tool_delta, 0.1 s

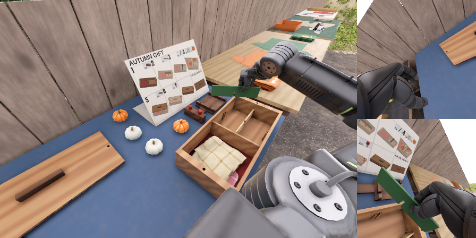R 261 318 522, 0 99 11, -1 -11 99, 0, tips 13 35 103, 17 48 105, 3 47 104, -11 45 102, -23 46 92. L -499 295 -201, 0 100 0, 89 0 -45, 44, tips 13 -11 105, 17 -67 105, 3 -68 105, -11 -68 102, -24 -70 92. Base. Head -40 43. Camera 487, 0 68 73, 100 0 0

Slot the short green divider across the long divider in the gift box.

R488474498501498520500t500516493i500488495m500497498r500498499l500500500 L500500500500500500501t500500500i500500500m500500500r500500500l500500500 B500500500
